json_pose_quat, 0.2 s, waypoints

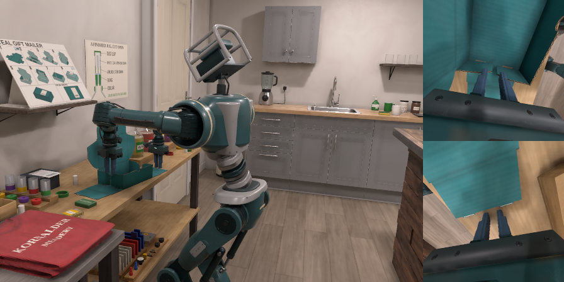R 529 -284 12, 0 0 -100, 100 -9 0, 17. L 527 105 76, 2 -1 -100, -100 2 -2, 25. Base. Camera -607 1353 574, 43 -88 -20, -89 -45 4
{"right": {"position": [0.529, -0.284, 0.012], "rotation": [0.001, 0.738, 0.674, -0.001], "gripper": 0.017}, "left": {"position": [0.527, 0.105, 0.076], "rotation": [0.003, -0.698, 0.716, -0.009], "gripper": 0.025}, "base": [0.000, 0.000, 0.000]}

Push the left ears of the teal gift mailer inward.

{"right": {"position": [0.530, -0.283, 0.009], "rotation": [0.000, 0.738, 0.674, -0.002]}, "left": {"position": [0.527, 0.108, 0.059], "rotation": [-0.001, -0.700, 0.714, 0.002], "gripper": 0.021}}
